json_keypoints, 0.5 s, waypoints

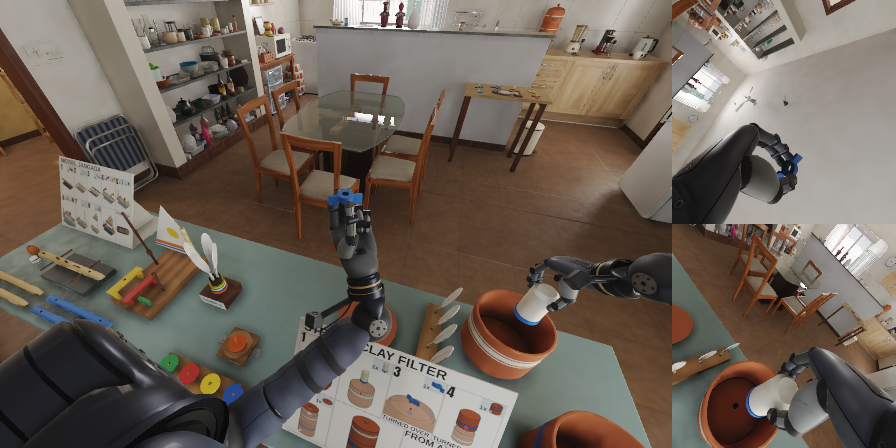R 658 -171 286, 0 0 -100, 84 54 0, 44, tips 16 17 124, 24 75 125, 6 76 125, -10 43 56, -22 42 51. L 429 209 540, 0 0 100, -64 -77 0, 17, tips 16 -31 124, 24 -63 126, 7 -63 125, -10 -43 56, -22 -42 51. Base. Head 31 41. Camera 123 43 798, 64 39 -66, 52 -86 0
{"right": {"points": [658.1, -170.6, 405.7, 631.5, -187.7, 285.6, 685.4, -153.4, 285.8], "thumb": [15.7, 16.7, 124.2], "index": [23.8, 75.3, 125.3], "middle": [6.4, 75.8, 125.3], "ring": [-10.0, 43.3, 55.8], "little": [-22.0, 41.8, 50.7]}, "left": {"points": [428.3, 209.0, 420.1, 416.7, 194.7, 540.1, 440.7, 223.3, 540.0], "thumb": [16.3, -30.7, 124.1], "index": [23.7, -63.5, 126.0], "middle": [6.6, -62.7, 125.2], "ring": [-10.2, -42.7, 55.5], "little": [-21.8, -41.6, 50.8]}, "base": [0.0, 0.0, 0.000], "head": [0.543, 0.719]}

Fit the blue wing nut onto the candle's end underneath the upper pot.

{"right": {"points": [667.1, -163.8, 325.7, 643.7, -173.1, 205.8, 690.4, -157.7, 205.6], "thumb": [17.6, 51.7, 113.3], "index": [21.9, 55.5, 120.4], "middle": [6.4, 58.0, 119.5], "ring": [-10.2, 43.6, 55.6], "little": [-21.4, 41.4, 51.0]}, "left": {"points": [428.3, 208.5, 419.2, 421.7, 200.1, 539.3, 435.8, 216.7, 539.2], "thumb": [17.7, -38.9, 122.0], "index": [22.6, -56.4, 124.0], "middle": [6.5, -60.8, 124.5], "ring": [-10.6, -42.6, 56.0], "little": [-21.4, -41.4, 51.1]}, "base": [0.0, 0.0, 0.001]}
